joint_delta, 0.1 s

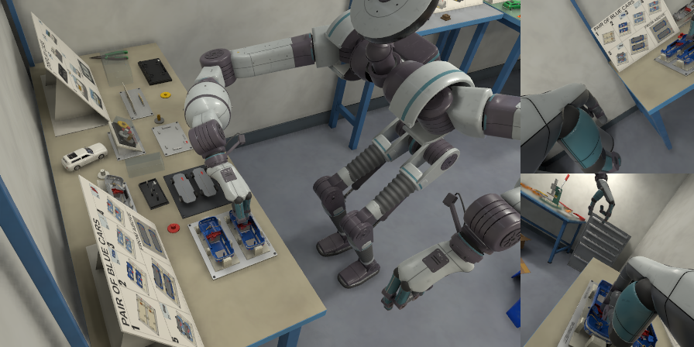R joints 109 27 -77 98 103 -48 -29, 686 178 49, -5 31 -95, 1 95 31, 0, tips 30 54 100, 26 59 154, 8 55 93. L joints 84 122 -52 122 103 -43 7, 497 604 173, 0 0 -100, -100 1 0, 40, tips 21 -16 153, 21 -99 155, 9 -54 92. Torso joints 288. Base. Camera 1028 878 998, -35 -62 -70, -90 44 5

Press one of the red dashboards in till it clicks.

R506500504502501494506500t501500501i500498499m500500500 L500500500500500500500501t500500500i500499500m500500500 B500500500
